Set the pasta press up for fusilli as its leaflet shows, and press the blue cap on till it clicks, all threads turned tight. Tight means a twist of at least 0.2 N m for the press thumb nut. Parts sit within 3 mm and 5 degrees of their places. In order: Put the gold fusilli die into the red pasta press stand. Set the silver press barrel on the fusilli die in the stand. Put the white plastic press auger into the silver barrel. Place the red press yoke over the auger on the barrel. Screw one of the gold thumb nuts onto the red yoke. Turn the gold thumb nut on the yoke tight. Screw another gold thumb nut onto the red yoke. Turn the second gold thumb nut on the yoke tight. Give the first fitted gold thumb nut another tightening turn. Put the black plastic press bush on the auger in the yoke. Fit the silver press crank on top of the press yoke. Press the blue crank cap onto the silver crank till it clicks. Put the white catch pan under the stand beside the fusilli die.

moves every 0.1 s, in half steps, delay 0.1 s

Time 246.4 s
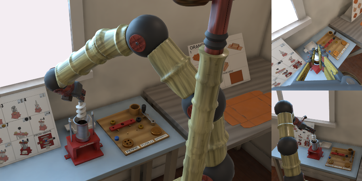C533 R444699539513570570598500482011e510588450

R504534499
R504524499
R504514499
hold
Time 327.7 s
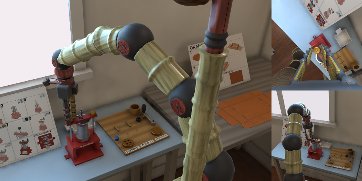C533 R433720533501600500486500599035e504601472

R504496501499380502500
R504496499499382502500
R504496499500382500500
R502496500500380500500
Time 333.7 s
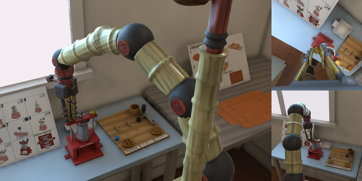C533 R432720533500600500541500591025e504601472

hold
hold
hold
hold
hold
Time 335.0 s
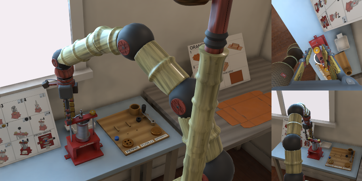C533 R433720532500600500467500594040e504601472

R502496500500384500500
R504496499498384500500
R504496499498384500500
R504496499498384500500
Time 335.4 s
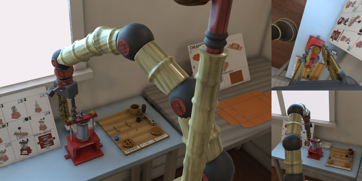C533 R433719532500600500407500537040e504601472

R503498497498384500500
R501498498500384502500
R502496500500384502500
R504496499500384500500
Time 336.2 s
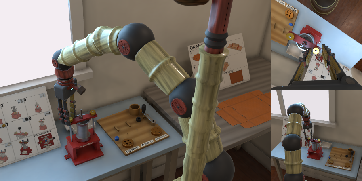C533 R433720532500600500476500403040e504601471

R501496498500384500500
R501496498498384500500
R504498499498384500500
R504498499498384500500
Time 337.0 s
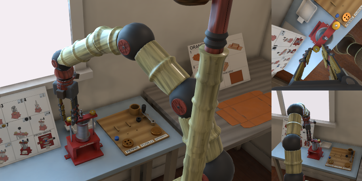C533 R433720531500600500599500487040e504601471

R502496500500474500500
hold
hold
hold
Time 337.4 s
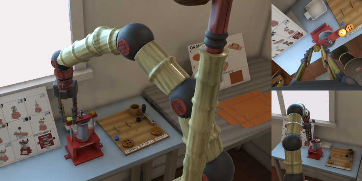C533 R432720531501600500600499498026e504601471

hold
hold
hold
hold
R502496500500528502500
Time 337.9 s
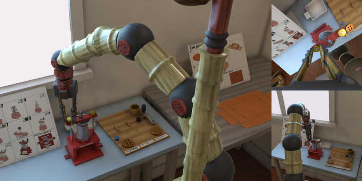C533 R432720531501600500600499498025e504601471

R500496500500556502500
R498496500500568500500
R499496502500570500500
R499496502500570500500
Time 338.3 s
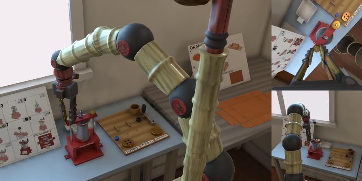C533 R432720531500600500589500455025e504601471

R499496502500570502500
R499496502500568502500
R500496502500568500500
R501496504500570500500
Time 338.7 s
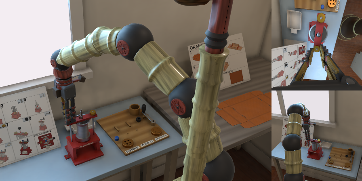C533 R431720532500600500556500417025e503602472

R501496504502570500500
R501496504502568500500
R501496504502568501500
R501496504500570502500
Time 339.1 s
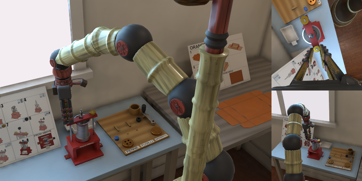C533 R431720532501600500515500401025e503602472

R501496504500570502500
R503496503500568500500
R503496503502568500500
R503496503502570501500
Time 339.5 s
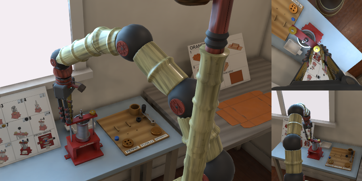C533 R431720533501600500459500409025e503602472

R503496503502570501500
R505496505500570502500
R505496505500570500500
R505496503502570500500
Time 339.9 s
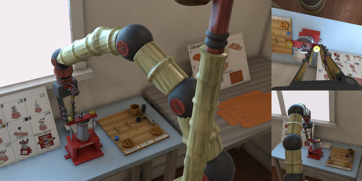C533 R432720534500600500419500441025e503602473

R505496503502570500500
R505496503502570501500
R505496503500566500500
R504496501500552500500
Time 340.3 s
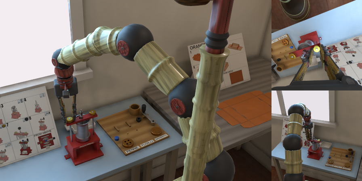C533 R432720534500600500401500486025e503602473

R504496501502536501500
R504494501502526501500
R504496501500524500500
R502496501500524500500
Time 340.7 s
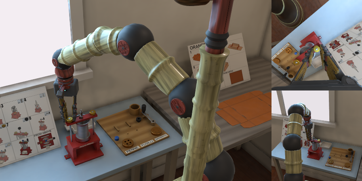C533 R433720534501600500400501508026e504602473

R503496503500524502500
R503496503502524501500
R503496503502524501500
R505496503502524500500
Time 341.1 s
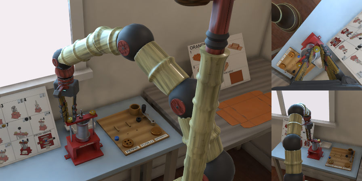C533 R433720533500600500403500524026e504602473

R505496505500526500500
R505496505500526502500
R506496507502528501500
R506496507502542500500
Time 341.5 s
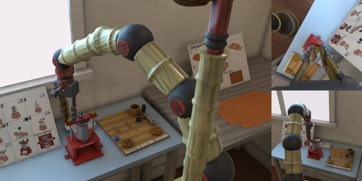C533 R433720533500600499409500542026e504602473

R508494506502560500500
R510494508504568499500
R512494505504568499500
R512494505504552499500
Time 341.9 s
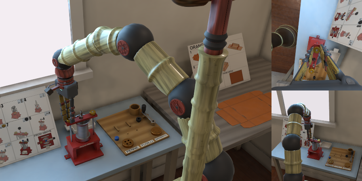C533 R433720532500600499436501577025e504601472

R512494505502536500500
R512494505502526500500
R509494504501522498500
R509494504501522498500
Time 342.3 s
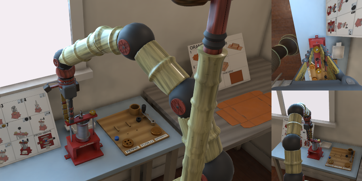C533 R433720533500600499455500589026e505601472

R509494502501526498500
R509496502502544500500
R508496500502558500500
R511494501502550500500
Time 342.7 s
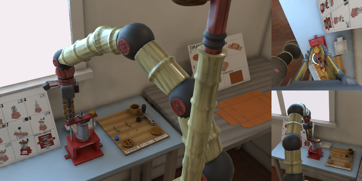C533 R433720532499600500477500597026e505601472

R513494501501534498500
R513494501501526498500
R515494500500524498500
R515494500500524498500
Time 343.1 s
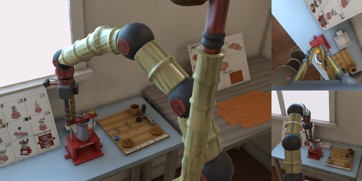C533 R433720532499600500504500600025e505600471

R512494499500526498500
R512494497501542498500
R510494498500554498500
R508496498500540498500
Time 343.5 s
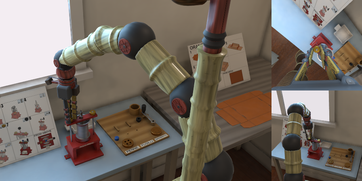C533 R433720532499600500532500595026e505600471

hold
hold
hold
R504496499500500500500
hold
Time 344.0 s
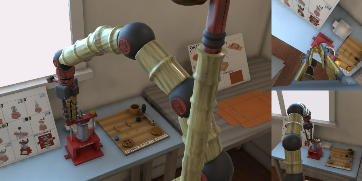C533 R433720532499600500539500592025e505600471

hold
hold
R502498500
hold
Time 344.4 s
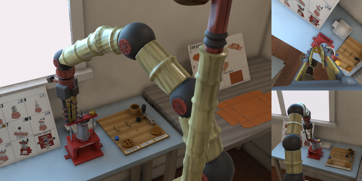C533 R433720532499600500539500592025e505600471

hold
hold
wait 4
R502498500500500500515
hold
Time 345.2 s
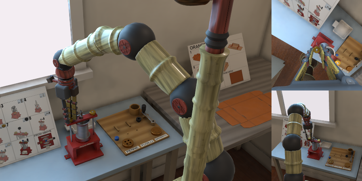C533 R433720532499600500539500592025e504601471

hold
hold
hold
hold
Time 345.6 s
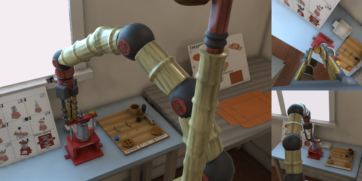C533 R433720532499600500539500592040e504601471

R506494500500496500500
R508494500500460498500
R508494500500416498500
R504496501500392500500
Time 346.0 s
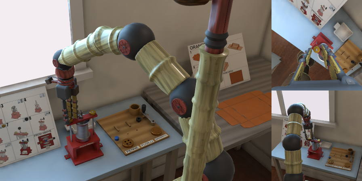C533 R433720532500600500520500598040e505601471

R500496502498388500500
R500496502498388500500
R499496504498388500500
R501498504500388500500
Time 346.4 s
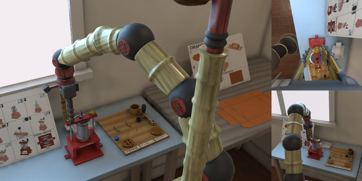C533 R433719533500600500434500575040e504601472

R500498502500388500500
R500496502498388500500
R499496502498390500500
R499496504498390500500
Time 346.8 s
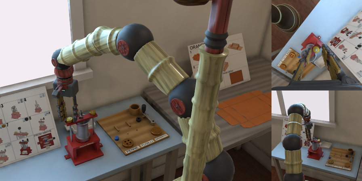C533 R432719533500600500401500513040e504602472

R500498502498392500460
R502496501500428502500
R504496499500472502500
hold
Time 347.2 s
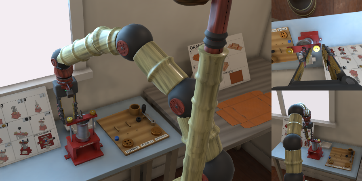C533 R432720534500600500412500452040e504602472

hold
hold
hold
hold
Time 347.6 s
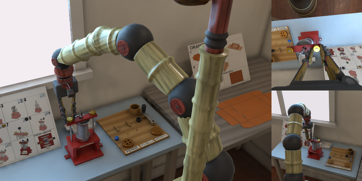C533 R432719534500600500412500452026e504602473

hold
hold
R502498501500528500500
R504498501500556500500
R506498500500570500500
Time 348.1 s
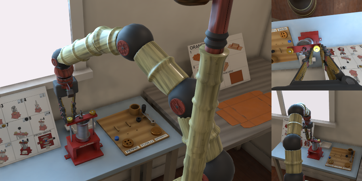C533 R432719534500600500409500458026e503602473

R505498503502568500500
R503498505502552500500
R504498507502534501500
R502498510502526501500
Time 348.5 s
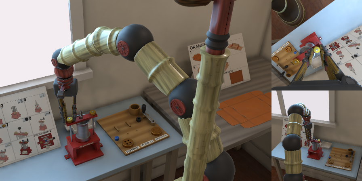C533 R433719533501600499400501503025e503602473

R502498510502526501500
R504498509502526501500
R504498509504526501500
R505498511504526501500
